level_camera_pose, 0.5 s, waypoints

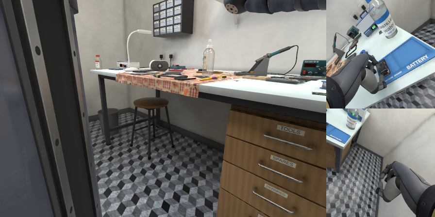R 515 -81 -88, 0 100 0, 88 0 47, 1, tips 17 35 106, 18 60 108, 7 43 74, -10 40 66, -22 39 60. L 473 74 359, 3 100 3, -76 4 -65, 10, tips 17 -29 106, 18 -65 108, 7 -43 71, -10 -40 62, -22 -40 56. Base. Camera 856, 0 29 96, 100 0 0
R629480228500600500588500547001t500500500i500500500m500500500r500500500l500500500 L618518340503600503424504435010t500500500i500500500m500500500r500500500l500500500 B500500500

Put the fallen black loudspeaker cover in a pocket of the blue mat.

Rt500501500m499500500 L616509338503600503424504435009m500500503r500500503l501501503
